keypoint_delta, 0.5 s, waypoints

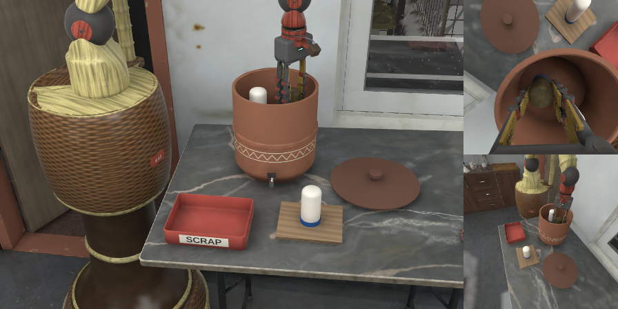R 137 672 1293, 0 100 0, -81 0 -58, 46. Camera 890, -2 55 84, 100 4 0

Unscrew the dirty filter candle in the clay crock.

R501500500468500536527500467
